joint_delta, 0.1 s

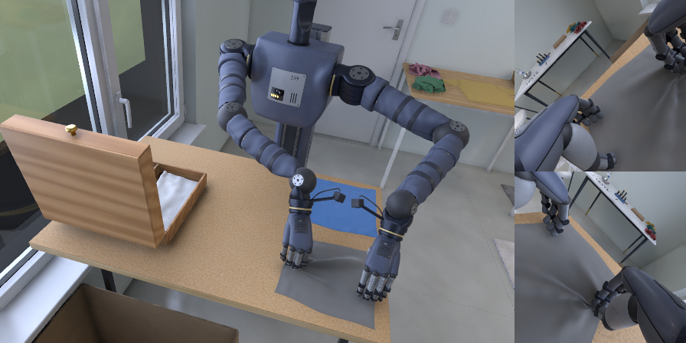R joints 74 -21 -93 46 43 -57 60, 588 245 835, 4 1 -100, 93 36 4, 0, tips 15 42 122, 21 50 125, 4 49 124, -13 47 122, -27 49 109. L joints 67 72 -83 93 64 -40 29, 572 421 838, 1 0 -100, -100 5 -1, 60, tips 15 -9 124, 21 -84 125, 4 -84 126, -12 -85 122, -27 -87 109. Torso joints 662. Base. Camera 1233 323 1569, -77 -27 -58, -39 91 9

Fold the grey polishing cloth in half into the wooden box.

R499499500497500501499501t502508497i499494497m500499500r500500500l500500500 L494504499505494506506501t500501500i500500500m500500500r500500500l500500500 B500500500
